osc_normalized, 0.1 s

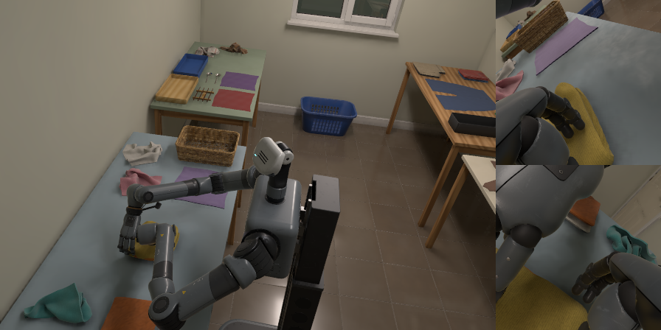R 586 -35 845, 0 -1 -100, 3 100 -1, 52, tips 17 12 124, 27 81 125, 6 81 125, -16 81 121. L 463 -32 849, -1 0 -100, -3 100 0, 52, tips 17 -13 123, 27 -81 125, 6 -81 125, -16 -81 121. Base. Camera 51 1061 2098, 8 -82 -57, -98 -16 9

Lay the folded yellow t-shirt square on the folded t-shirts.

[-0.002, 0.002, -0.019, 0.000, 0.000, 0.000, -0.08, 0.000, 0.000, 0.000, 0.000, 0.000, 0.000, 0.000, 0.000, 0.000, 0.000, 0.000, 0.000, 0.002, 0.002, -0.022, -0.004, -0.005, 0.000, -0.08, 0.000, 0.000, 0.000, 0.000, 0.000, 0.000, 0.000, 0.000, 0.000, 0.000, 0.000, 0.000, 0.000, 0.000, 0.000]
